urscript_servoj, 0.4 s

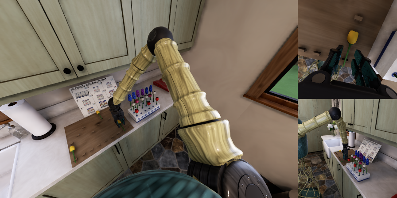R joints 120 17 27 108 115 35 54, 693 -116 70, 0 0 -100, 12 -99 0, 35. Torso joints 832. Base. Camera 122 -45 770, 65 -41 -64, -53 -85 0
servoj([2.0943, 0.2905, 0.4799, 1.8764, 2.0027, 0.6183, 0.9417])
rq_move(175)
set_torso([0.832])
set_base([0.000, 0.000, 0.0000])

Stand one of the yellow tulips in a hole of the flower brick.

servoj([2.0473, 0.2745, 0.4615, 1.8559, 1.9674, 0.5811, 0.9570])
rq_move(205)
set_base([0.000, 0.000, 0.0004])
